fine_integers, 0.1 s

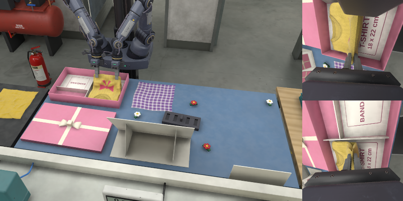R 413 -57 107, 32 0 -95, -95 0 -32, 7. L 413 77 108, 32 0 -95, -95 1 -32, 7. Base. Camera 1747 517 1213, -72 -12 -69, -16 99 0
41278,-5735,10725,-20433,20471,-3337,747,41293,7703,10816,-20352,20533,-3292,738,0,0,0

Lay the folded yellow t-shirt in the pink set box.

40070,-5750,9265,-20497,20531,-3260,668,40086,7688,9357,-20421,20591,-3196,625,0,0,0
